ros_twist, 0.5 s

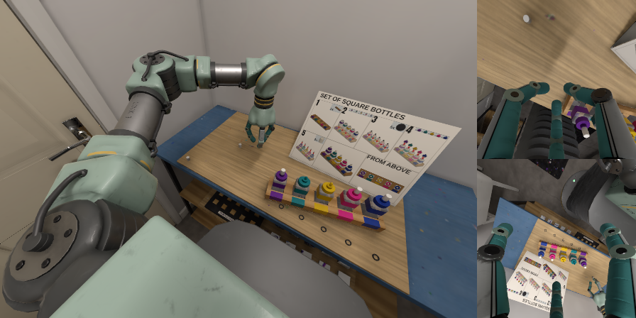R 269 -232 439, 0 0 -100, 0 100 0, 142, tips 0 -82 147, 71 41 147, -71 41 147. L 526 226 159, -1 0 -100, 88 -48 0, 27, tips 0 22 147, 19 -11 147, -19 -11 147. Base. Head 32 47. Camera 92 43 559, 57 37 -73, 54 -84 0

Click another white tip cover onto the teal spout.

right_twist: {linear: {x: 0.000, y: 0.001, z: 0.000}, angular: {x: 0.00, y: 0.00, z: 0.00}}
right_gripper: {position: 0.142}
right_thumb: {thumb_x: 0.000, thumb_y: 0.000, thumb_z: 0.000}
right_index: {index_x: 0.000, index_y: 0.000, index_z: 0.000}
right_middle: {middle_x: 0.000, middle_y: 0.000, middle_z: 0.000}
left_twist: {linear: {x: 0.100, y: 0.186, z: -0.133}, angular: {x: 0.00, y: 0.00, z: 0.22}}
left_gripper: {position: 0.027}
left_thumb: {thumb_x: 0.000, thumb_y: 0.000, thumb_z: 0.000}
left_index: {index_x: 0.000, index_y: 0.000, index_z: 0.000}
left_middle: {middle_x: 0.000, middle_y: 0.000, middle_z: 0.000}
cmd_vel: {linear: {x: 0.000, y: 0.000}, angular: {z: 0.000}}
head: {pan: 0.00, tilt: 0.00}
